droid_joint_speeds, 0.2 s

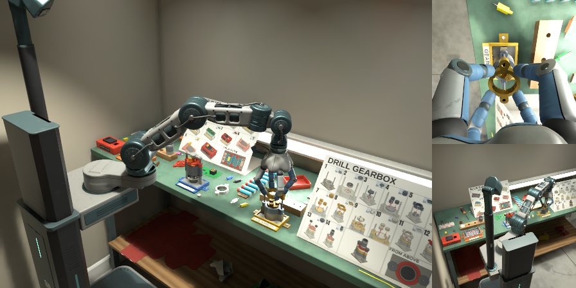R joints 61 -1 45 55 -1 80 -15, 390 -577 125, 0 0 -100, 71 -70 0, 51, tips 0 -34 157, 35 0 157, 0 35 157, -35 0 157. Torso joints 577. Base. Camera -573 -1098 791, 70 58 -41, 64 -77 1

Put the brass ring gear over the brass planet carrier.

[0.00, 0.01, 0.05, 0.26, 0.01, -0.31, -0.02, 0.78, 0.000, 0.000, 0.000, 0.000, 0.000, 0.000, 0.000, 0.000, 0.000, 0.000, 0.000, 0.000, 0.000, 0.000, 0.000, 0.00]
